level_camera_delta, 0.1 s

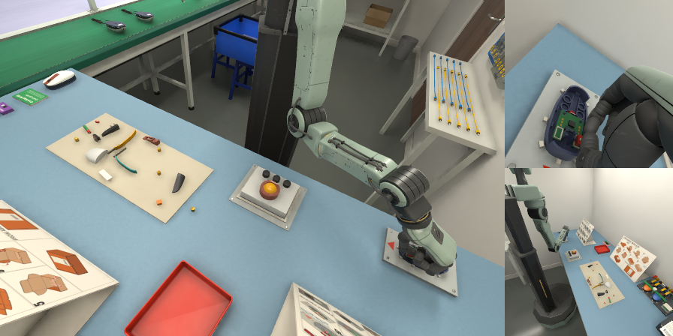R 497 581 219, 11 99 -6, 81 -12 -58, 0, tips 22 47 128, 26 63 130, 8 52 89, -14 48 79. Base. Camera 621, 9 76 64, 99 -11 0

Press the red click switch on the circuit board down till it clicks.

R500501500500500500500t501502499i501497499m500500497r500500497 B500500500
